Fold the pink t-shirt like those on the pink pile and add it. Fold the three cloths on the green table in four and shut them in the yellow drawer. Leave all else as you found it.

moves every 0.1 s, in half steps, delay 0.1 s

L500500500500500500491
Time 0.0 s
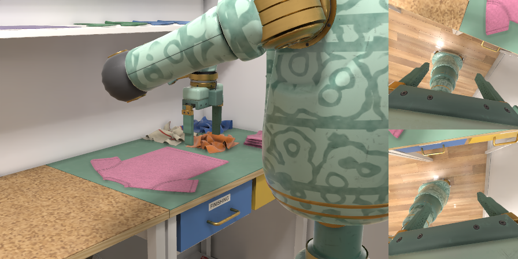C514 R567583575500600500556500583110e633558567 L501577527499600500557500582110e465531465

L497500488500496500500
L493498471500492500472
L486498448500486500500
L478498427500480500460
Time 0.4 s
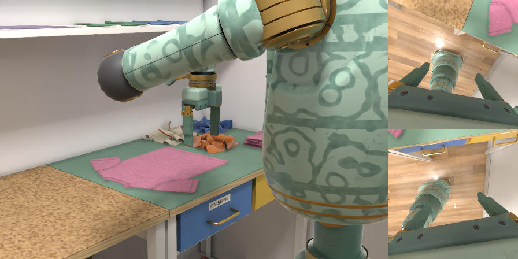C514 R567583575500600500556500583110e633558567 L500577521499600500552500586083e462530460

L476498417500476500480e469496423
L478498415500474498474e474498418
L478500415498474499500e478494415
L476498415498474499491e482490414
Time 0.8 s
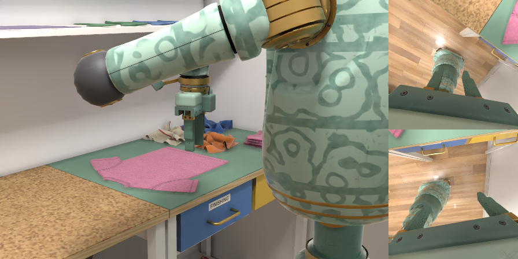C514 R567583575500600500557500583110e633558567 L494577503500600501535500594044e456529442

L480498427500478500500
L484500442500484500500
L492500465498490500500
hold
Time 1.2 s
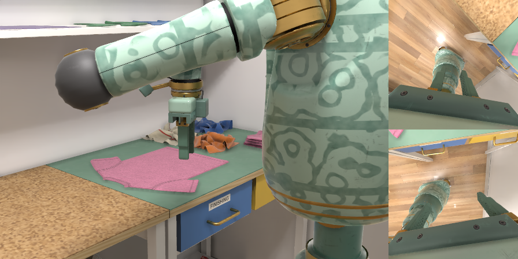C514 R567583575500600500557500582110e633558567 L491577490500600501523499597035e454527428

hold
hold
hold
hold
R499500502502498500500
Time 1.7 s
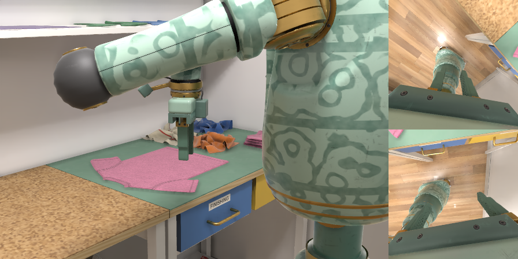C514 R567583575500600500557500583110e633558567 L491577490500600500522500598035e454527428

R496502507504494501500
R493504514508490500500
R490508519513486501500
R485508524515482501500
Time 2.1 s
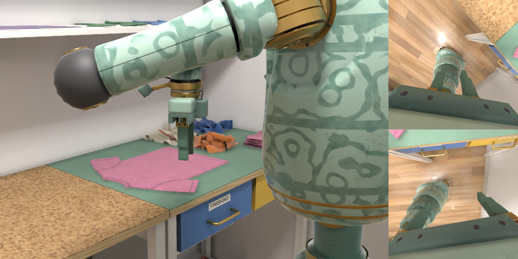C514 R566584578500600505552496585110e632559567 L491577490500600500522500597035e454527428

R482510527517478502500
R477510532521474501500e492502502
R471508536525470500500e491500506
R464506539527466502500e488504503
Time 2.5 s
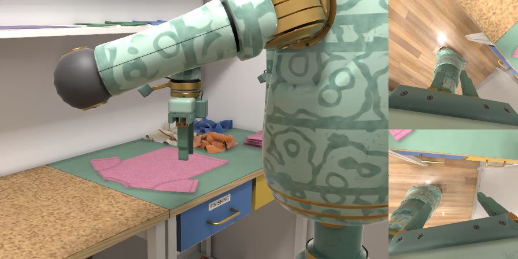C514 R562586584497598518536484592110e630559568 L491577490500600500522500597035e454527428

R458506541529462501500e487508499
R451504543533458500500e486508501
R442500541537454501500e484508502
R435494536541450500500e484510500
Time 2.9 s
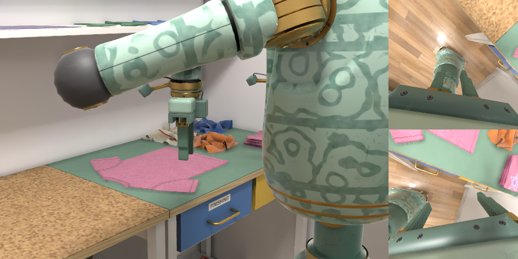C514 R553587592490593535512466593110e627560569 L491577490500600500522500597035e454527428

R425490530543446500500e482510500
R415484522547442499500e480508501
R409478514549438501500e480508501
R401474499553436500500e482508500
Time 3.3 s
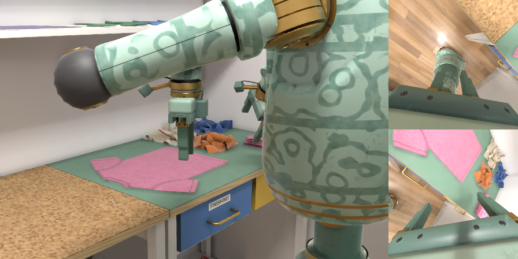C514 R535585600469575558473435570110e621562570 L491577490500600500522500597035e454527428

R395470482556432501500
R390466462560430500500
R390464442562428502500
R388450428567426505500
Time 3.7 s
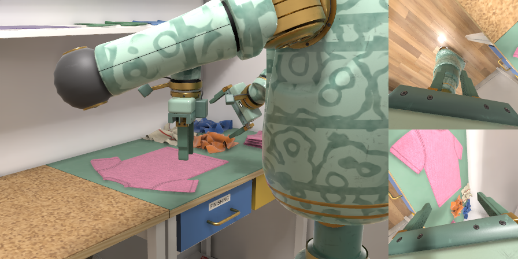C514 R515580596442553562450417525110e617564570 L491577490500600500522500597035e454527428

R393422423575426511500e473498515
R401390421584430517500e470496520
R416374413591434521500e468492522
R433374401595438527500e467488524
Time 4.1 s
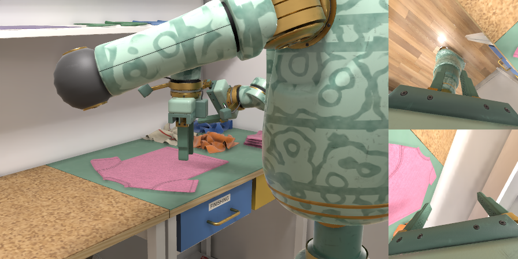C514 R489560578409512538466425443110e609563574 L491577490500600500522500597035e454527428

R450382386600440530500e467486524
R470398375602442531500e466486522
R489418367602444533500e466484522
R507442365601446537500
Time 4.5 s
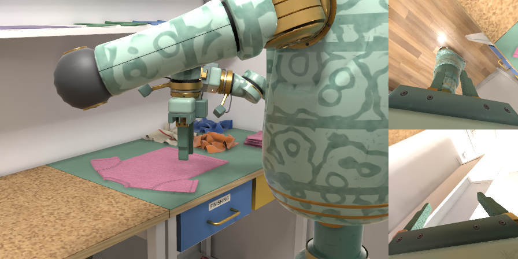C514 R480537553403479491512485402110e601560579 L491577490500600500522500597035e454527428

R522466369600448540500
R534490377600450542500e466480522
R545512388599450542500e464476523
R553530405595448543500
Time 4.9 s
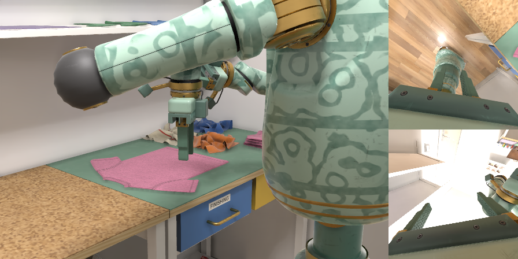C514 R485531526423480440538561431110e594556584 L491577490500600500522500597035e454527428

R558548424592448542500
R562564440588446543500
R561574461584446540500e469478516
R557578482579446537500e468478514
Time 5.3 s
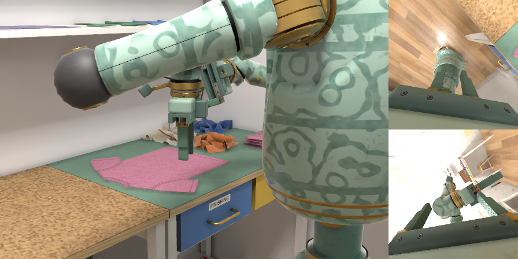C514 R498544510454512412525597500110e587551588 L491577490500600500522500597035e454527428

R552580504576446533500e468476514
R546578522573446530500e470476513
R540574538569446529500e472474511
R533566552564448526500e474474510
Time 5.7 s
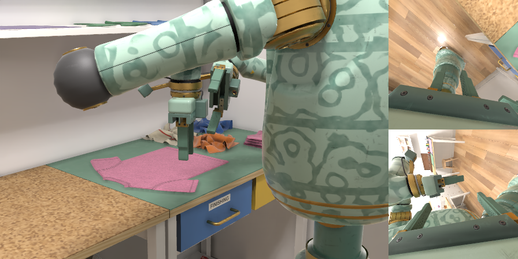C514 R509561512481553417490583555110e581546590 L491577490500600500522500597035e454527428

R526558564563452522500e476476510
R519550570560454519500e476478510
R511538573555454516500e478478509
R507528574550458513500e479478507
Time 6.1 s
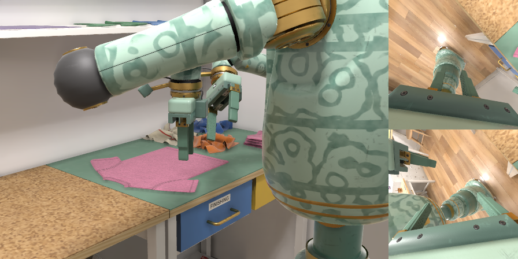C514 R513572524494580440459552574110e578543592 L491577490500600500522500597035e454527428

R504520575548462511500e483478506
R500514570543466508500e485482506
R497506564538470505500e485484506
R495502557534474504500e487486505
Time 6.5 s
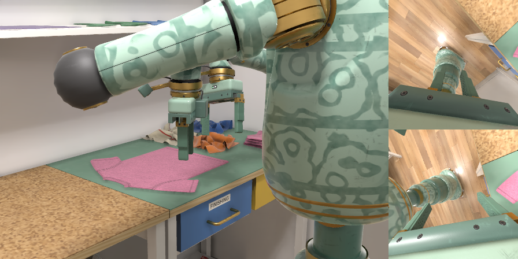C514 R514577542500597474431519570110e574538594 L491577490500600500522500597035e454527428

R496498550530478503500e491486504
R498496542523482503500e492488502
R498494533519484502500e494492501
R498496525515488501500
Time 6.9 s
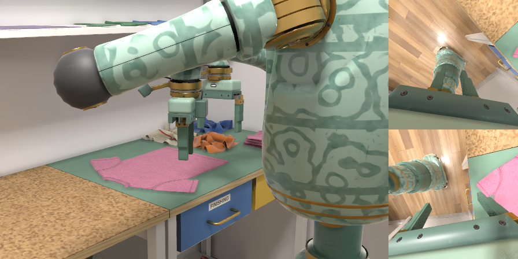C514 R513577553500600494421504561110e573535594 L491577490500600500522500597035e454527428

R497498515508494500500
R498498507504498501500
hold
hold
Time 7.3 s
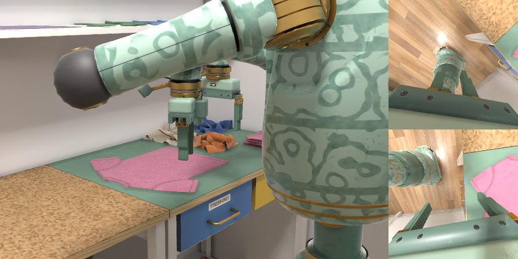C514 R513577556500600500418500557110e572535594 L491577490500600500522500597035e454527428

hold
hold
R502502500 L500502500
R502512500e495488512 L500512500e490488502
R500526500e491486521 L500526500500500498500e481484509
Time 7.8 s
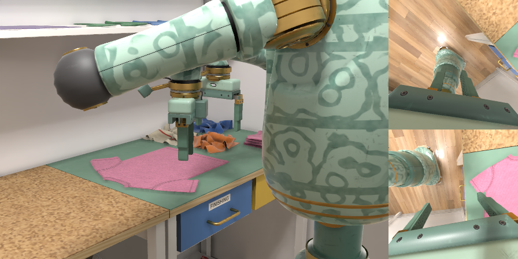C514 R513578555500600500418500557110e572534595 L491578490500600500522500597035e453526429

R500540502e489500521 L498538500e480496511
R500550500e490514517 L500548500e484510510
R500554500e491522513 L502554500e486518511
R500546500500500498500e490526511 L500546498e488522511
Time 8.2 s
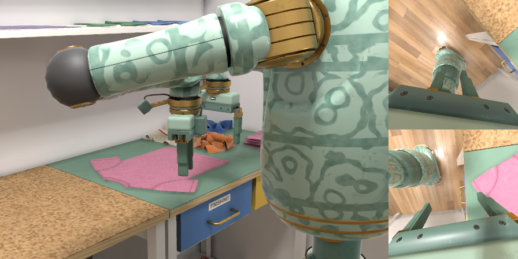C514 R512589556500600500418500557110e570536599 L491588490501600500522500598035e449527431

R500544500e490528511 L500544498e488524511
R500540500e492526510 L500542500e488524511
R502538500e494526510 L502538500e488524511
R502540500e492528510 L502538500e488524511
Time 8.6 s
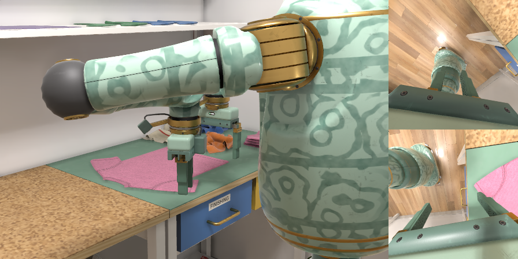C514 R513598556501600500418501557110e568542601 L491598490501600500522500597035e447533433

R500538500e490528511 L500540500e489524513
R500538500e490526511 L500538500e489522515
R500538498e490522511 L502538500e487518515
R501530498500498502500e488518511 L502530500e488512517
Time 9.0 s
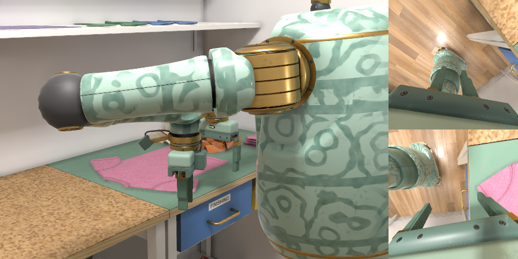C514 R513606556501600500418501557110e567547603 L491606490500600500522500597035e445537435

R502518500e489510513 L500518500e489502515
Re494496508 Le494490510
hold
hold
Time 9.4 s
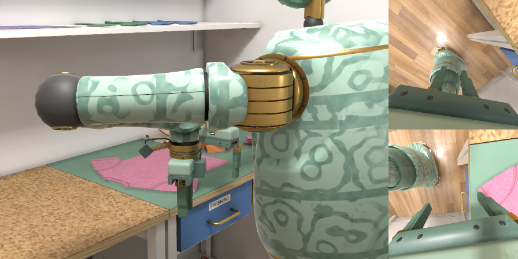C514 R512609556500600500418500557110e565548605 L491609490500600500522500597035e443537438

hold
hold
hold
L501500498 B502497499
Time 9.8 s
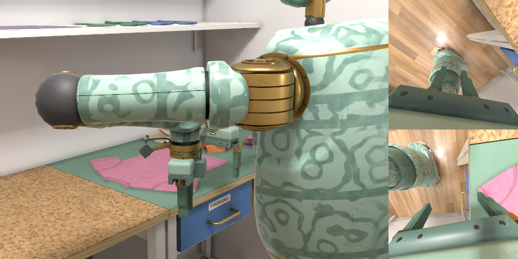C514 R513609556500600500418500557110e565548605 L491609490500600500522500597035e443537438

B506492498
B509487497
B512483496
B515478494
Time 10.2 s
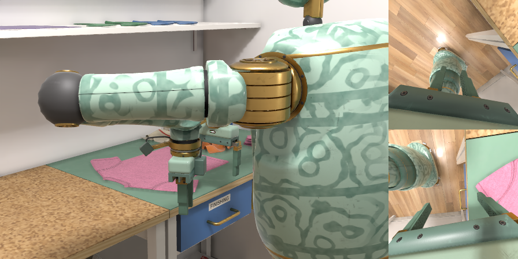C514 R513609562500600500418500557110e566548612 L491609497501600500523500597035e443537446

B518474493
B521471493
B523469492
B524466491
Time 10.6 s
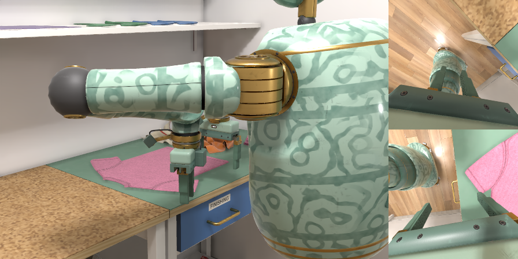C514 R515609579500600500419500559110e569548627 L491609514501600500525500597035e442537464

B525464491
B526463491
B526462491
B527462490
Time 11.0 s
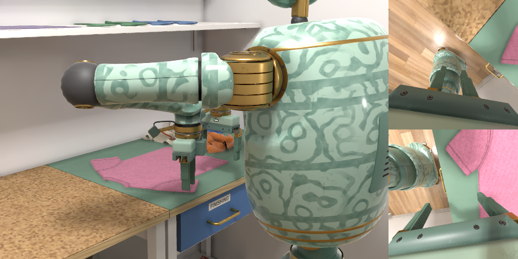C514 R518609600500600500421500561110e573548647 L493609536501600500528500596035e442537487

B526463490
B525464491
B523467492
B522470492
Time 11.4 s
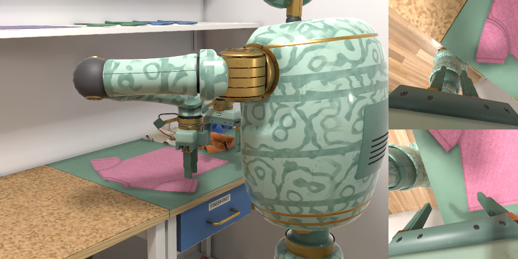C514 R521609619500600500423500563110e577549661 L494609555500600500530500595035e442537505

B520472493
B516476494
B514480495
B511485496
